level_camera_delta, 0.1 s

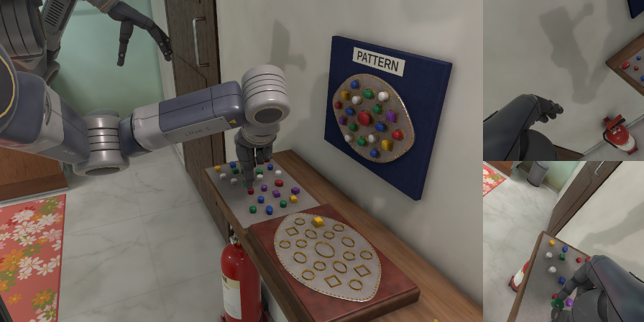R -1 372 622, 0 100 0, -13 0 99, 2, tips 15 35 124, 16 59 126, 7 43 69, -10 40 61, -21 39 55. L -251 192 925, 0 100 0, -93 0 -37, 96, tips 15 12 123, 21 -106 124, 4 -106 125, -13 -107 122, -28 -104 102. Base. Camera 424, -2 47 88, 100 4 0

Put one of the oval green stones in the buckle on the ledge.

R519491479500519500498t501505498i501495498m500500499r500501499l500501500 L500500500 B500500500
